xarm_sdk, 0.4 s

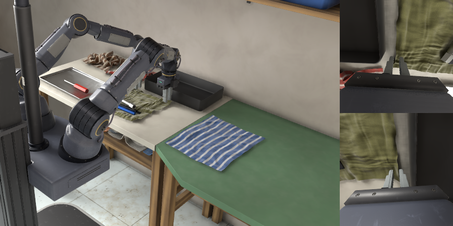R 623 -102 26, 0 0 -100, 100 0 0, 16. L 623 90 28, 0 0 -100, -100 0 0, 16. Base. Camera -753 -1172 919, 70 53 -49, 63 -77 7
right.set_servo_cartesian([623.0, -102.3, 26.4, 179.8, -0.1, 89.9])
right.set_gripper_position(121)
left.set_servo_cartesian([622.9, 89.7, 28.2, -179.8, -0.1, -89.9])
left.set_gripper_position(121)
base.move(0.0, 0.0, 0.0)

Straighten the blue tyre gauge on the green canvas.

right.set_servo_cartesian([621.9, -105.4, 39.1, 179.9, -0.1, 89.9])
right.set_gripper_position(144)
left.set_servo_cartesian([621.8, 90.0, 41.3, -179.9, -0.1, -89.8])
left.set_gripper_position(144)
base.move(0.0, -0.3, 0.0)
